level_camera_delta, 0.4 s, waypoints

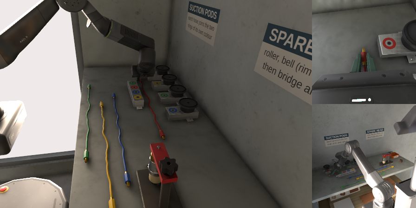R -57 466 1073, -16 71 69, 97 0 23, 14. Base. Camera 483, 3 50 87, 100 -6 0

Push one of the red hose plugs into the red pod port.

R491466506483485495486 B500500500
